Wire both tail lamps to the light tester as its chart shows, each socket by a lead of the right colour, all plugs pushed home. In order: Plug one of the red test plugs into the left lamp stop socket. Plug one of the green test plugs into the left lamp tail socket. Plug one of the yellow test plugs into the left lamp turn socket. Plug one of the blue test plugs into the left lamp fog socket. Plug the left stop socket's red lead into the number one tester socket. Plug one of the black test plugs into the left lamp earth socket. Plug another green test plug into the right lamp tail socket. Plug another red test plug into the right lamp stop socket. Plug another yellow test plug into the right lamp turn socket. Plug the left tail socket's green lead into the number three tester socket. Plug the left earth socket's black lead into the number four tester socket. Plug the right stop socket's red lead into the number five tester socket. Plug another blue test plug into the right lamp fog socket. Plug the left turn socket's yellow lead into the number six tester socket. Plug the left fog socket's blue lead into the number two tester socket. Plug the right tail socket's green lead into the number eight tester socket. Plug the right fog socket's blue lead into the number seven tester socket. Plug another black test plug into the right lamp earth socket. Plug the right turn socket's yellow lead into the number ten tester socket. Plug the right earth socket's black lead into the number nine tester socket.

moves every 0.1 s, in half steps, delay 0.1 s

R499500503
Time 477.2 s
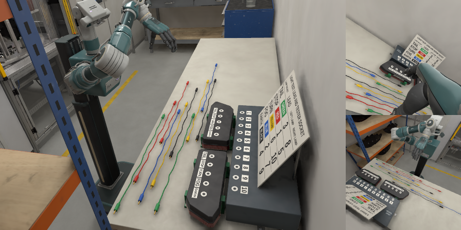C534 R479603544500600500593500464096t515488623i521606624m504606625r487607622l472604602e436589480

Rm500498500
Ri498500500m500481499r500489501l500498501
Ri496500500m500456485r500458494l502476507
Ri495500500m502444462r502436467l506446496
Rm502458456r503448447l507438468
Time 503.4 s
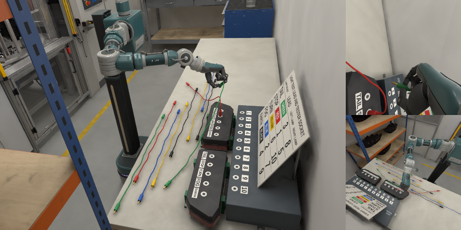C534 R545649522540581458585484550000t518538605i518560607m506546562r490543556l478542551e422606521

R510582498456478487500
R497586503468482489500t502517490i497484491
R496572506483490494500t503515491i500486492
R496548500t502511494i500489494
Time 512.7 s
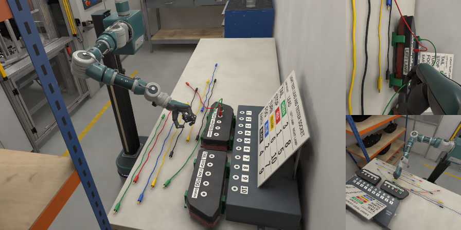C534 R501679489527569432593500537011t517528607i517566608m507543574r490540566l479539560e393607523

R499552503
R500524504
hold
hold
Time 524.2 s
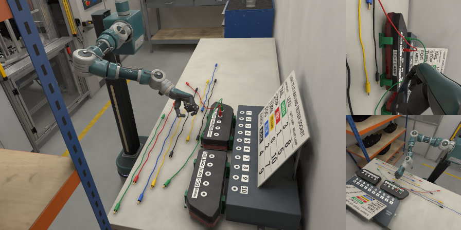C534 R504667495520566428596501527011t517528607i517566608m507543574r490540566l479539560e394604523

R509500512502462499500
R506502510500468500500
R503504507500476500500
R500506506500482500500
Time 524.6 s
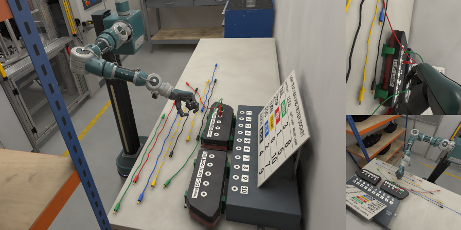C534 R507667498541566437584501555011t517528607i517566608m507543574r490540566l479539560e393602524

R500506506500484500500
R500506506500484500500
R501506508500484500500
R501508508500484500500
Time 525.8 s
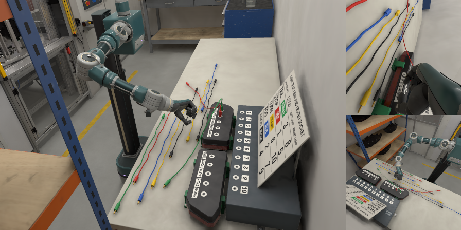C534 R508679499569566471538501592011t517528607i517566608m507543574r490540566l479539560e402614522

R497556499500470500500e543570506
R494536502e522544506
hold
R497498503498500501500
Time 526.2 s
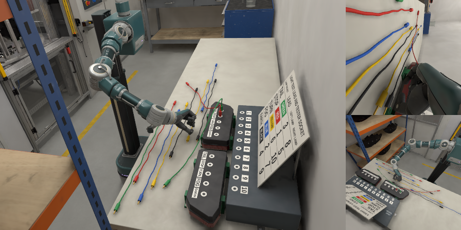C534 R509688499573566484521500598011t517528607i517566608m507543574r490540566l479539560e407623523

hold
R499486503500508500500
R498444501500532500500
R494408502500554500500
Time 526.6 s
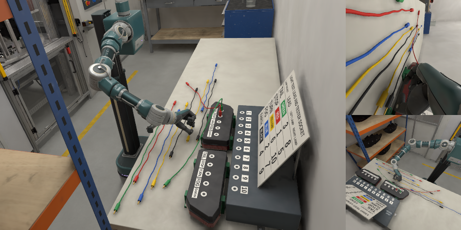C534 R508686499572566480526501597011t517528607i517566608m507543574r490540566l479539560e403618523

R490398502500562500500
R484424493500564500500
R477470475500564500500
R471508464500558500500
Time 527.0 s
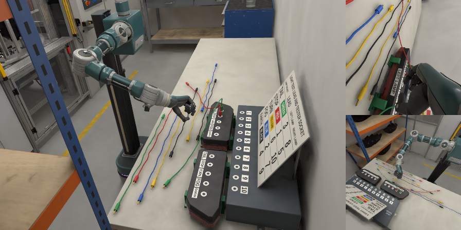C534 R505669496556566451565501576011t517528607i517566608m507543574r490540566l479539560e392600524

R481522475499540498500
R494520491499524498500
R498518501499516498500
R499520503500514500500e526486496
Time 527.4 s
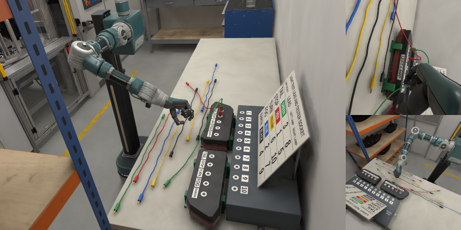C534 R501673490542566438582500557011t517528607i517566608m507543574r490540566l479539560e394596524

R501520504500514500500e533484496
R501522504500514500500e537486496
R501522502500514500500
R498522501500514500500
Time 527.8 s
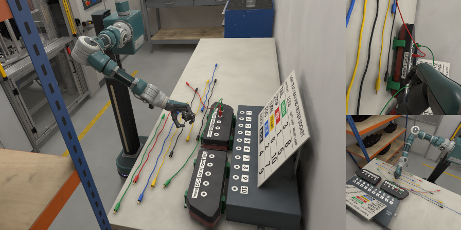C534 R501677490536566434588500547011t517528607i517566608m507543574r490540566l479539560e401591523

R499532503500514500500
R500550504498514501500
R500558504498514501500
R500536504500510500500
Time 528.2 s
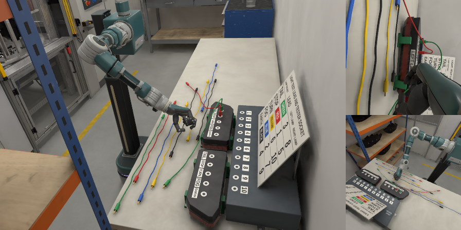C534 R501685489528566431593500538011t517528607i517566608m507543574r490540566l479539560e409591522

hold
R497496503
R495498504
R496502501500498500500
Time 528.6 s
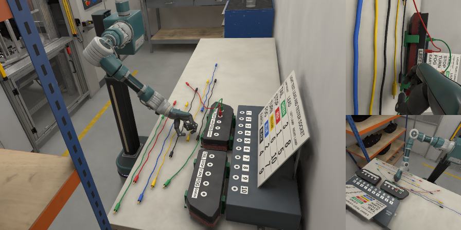C534 R501690489525566429594500534011t517528607i517566608m507543574r490540566l479539560e413593522

R493514499500496500500
R487524494
R489526494
R497522499499498498500
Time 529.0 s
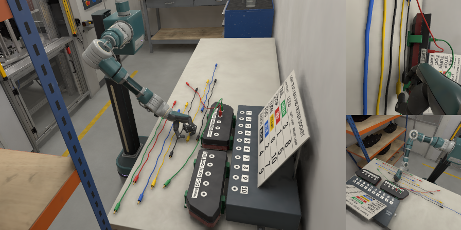C534 R499694488526566430594500535011t517528607i517566608m507543574r490540566l479539560e411598521

R501512502e513508499
Re511500500
hold
Rt502501500
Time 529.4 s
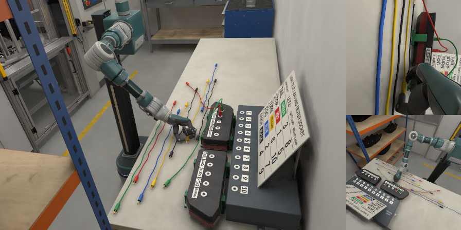C534 R499696487527566430593499536011t516528606i517565607m507543574r490540566l479539560e413598521

Rt501502500i500497500
R497502503t501504500i500495500
R496502501t501504500
Rt501504500i501495500e511498500
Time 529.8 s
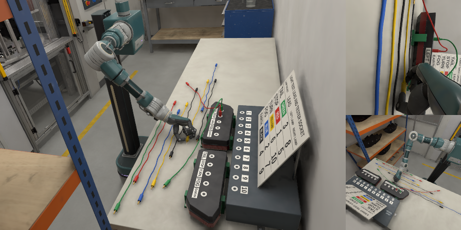C534 R500695487528566430593499536007t517531606i518562607m507543574r490540566l479539560e413598521

R494504500i501495500
Ri500500501
Rt501501499i500497499
R494504500t502508496i502491496m500500497r500500497l500500498
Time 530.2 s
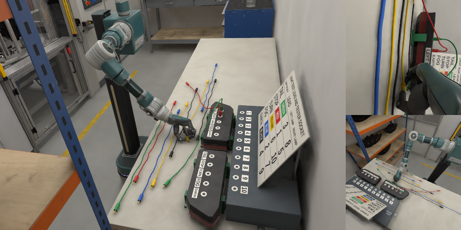C534 R500695487528566430593499536004t517533606i518560607m507543574r490540566l479539560e414597521

R494500502t502514492i503485491
R494488502t502515492i503485492m500500497r500500497l501500497
R495476504t502517491i502484492m500500497r500500497
R498462505t502515492i501486493m500500497r500500497l501501498
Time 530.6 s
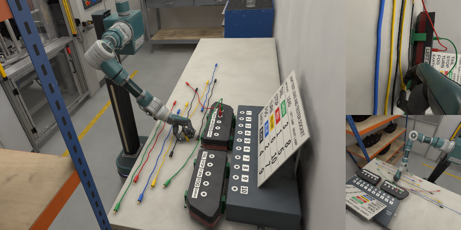C534 R499695487527566430593499536001t517534606i520558607m507543571r490540563l479539557e414597521

R499458507t502510494i501490495m500500497r500500497l501500498
R498472505t502507496i501493497m500500497r500500497l500500498
Rm500500497l500500498
R499498503m500500497r500501497l500500498
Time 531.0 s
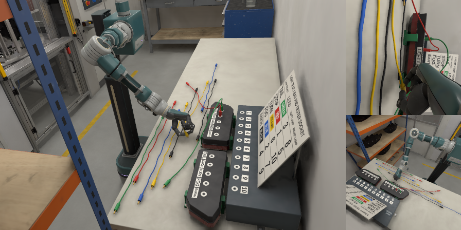C534 R499688488528566430593499536001t518534606i519557607m507543567r490540560l479540554e411592522

Rm500500497l500501498
R499494503
R499484503508500499500m500501498r499501498l500501498
R501472502516500498500
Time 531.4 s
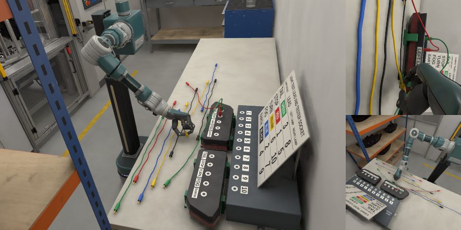C534 R499688488528567432593498536001t518534606i519557608m507543564r490541557l479541552e410592522

R503468501520498496500
R500468500520498496500m500501499r500502499l500501500
R500468500521498498500
R501468502521498498500
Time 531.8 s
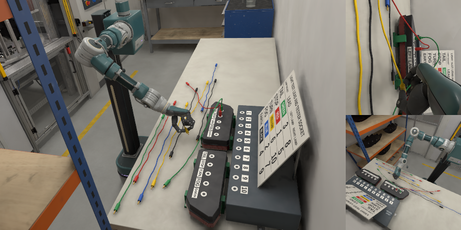C534 R500682488530575441593492536002t518534606i519557608m507545563r490543556l478542551e404593522

R500470500520500496500
R500470500522500496500
R507450501537498496500
R520418503561498497500
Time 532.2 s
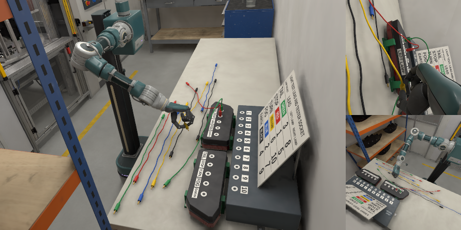C534 R500677488532583455592484535002t518534606i519557608m507545562r490543556l478542551e396597523

R536398503573500499500t501509495i501493496
R545406504573504505500e544624497
R554426506565512511500t501511494i502491495e584630501
R576434517560518515500t501513493i502490494e620610508
